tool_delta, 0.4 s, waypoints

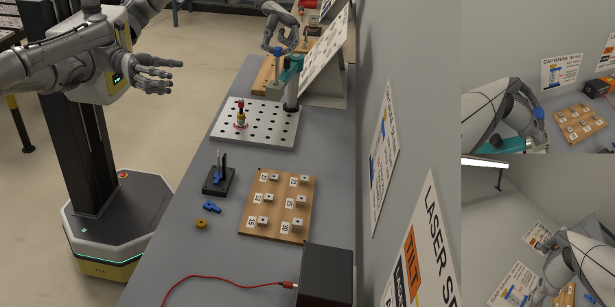R -139 433 919, 99 3 -11, -11 -8 -99, 104, tips 9 -10 133, 25 112 135, 7 113 135, -11 113 131. L 134 460 1081, -16 84 -51, -95 1 31, 11, tips 16 -30 121, 21 -65 123, 7 -48 68, -11 -46 60. Base. Camera 1621, 0 60 80, 100 0 0

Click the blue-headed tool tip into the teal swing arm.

R499501502500500500500 L500498500500500500489t503478493i502521489m500500500r500500500
